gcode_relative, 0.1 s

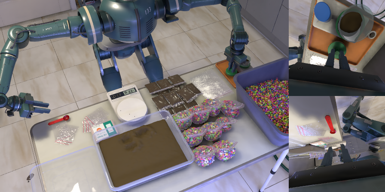R 298 -521 108, 2 80 -59, -100 3 0, 27. L 372 434 45, -1 1 -100, 98 18 -1, 15. Base. Camera 1314 -442 1233, -61 24 -76, 39 92 -2

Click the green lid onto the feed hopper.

T2 G91 G1 X0.3 Y-0.1 Z17.9 A0.0 B0.0 C0.0 S0.0
